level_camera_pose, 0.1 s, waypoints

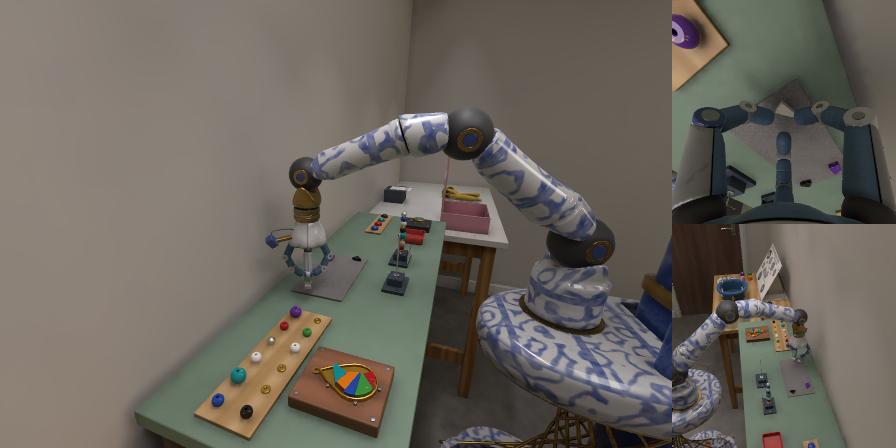R -64 370 679, 0 100 1, -10 -1 99, 26, tips 0 -21 133, 18 10 133, -18 10 133. Base. Camera 405, 0 32 95, 100 -1 0
R484593420500600501490499599026t500500500i500500500m500500500 B500500500

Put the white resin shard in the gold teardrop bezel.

R484594419499600501489499599021t500502500i498498500m503498500 B501501500
